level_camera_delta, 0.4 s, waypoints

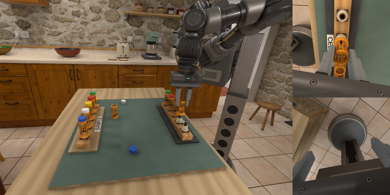R 279 78 1206, 0 100 0, 58 0 82, 110. L 153 243 549, 0 100 0, -100 0 1, 25. Base. Camera 1222, 2 38 92, 100 -5 0

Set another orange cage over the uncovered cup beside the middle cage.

R500500501 L500524500500500500495 B500500500
